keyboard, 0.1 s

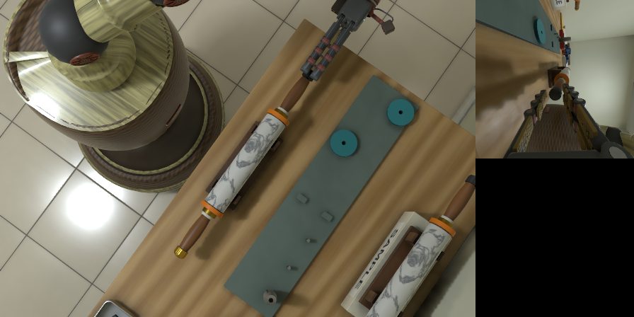R 164 1288 321, -58 21 -79, -14 -98 -16, 37. Base. Camera 1352, -1 100 9, 100 1 0

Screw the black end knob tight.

> r1 i6 q2 j8 x14
